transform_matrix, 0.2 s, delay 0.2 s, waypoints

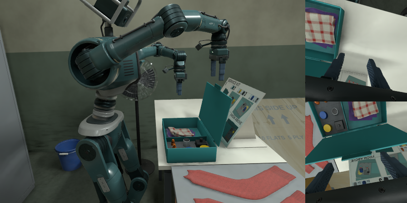R 513 52 1158, 2 1 -100, -20 98 1, 102. L 330 266 1026, 0 0 -100, -19 98 0, 50. Base. Camera 389 -893 1309, -18 94 -28, 98 18 -3
right matrix: -0.980 -0.196 0.020 0.513 -0.195 0.981 0.011 0.052 -0.022 0.007 -1.000 1.158; gripper: 0.102
left matrix: -0.982 -0.189 0.001 0.330 -0.189 0.982 -0.004 0.266 0.000 -0.004 -1.000 1.026; gripper: 0.050
base: 0.000 0.000 0.000

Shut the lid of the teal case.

right matrix: -0.979 -0.204 0.021 0.512 -0.204 0.979 0.009 0.052 -0.022 0.005 -1.000 1.130; gripper: 0.097
left matrix: -0.982 -0.190 -0.009 0.330 -0.190 0.982 -0.007 0.266 0.011 -0.005 -1.000 1.025
base: 0.000 0.000 -0.001
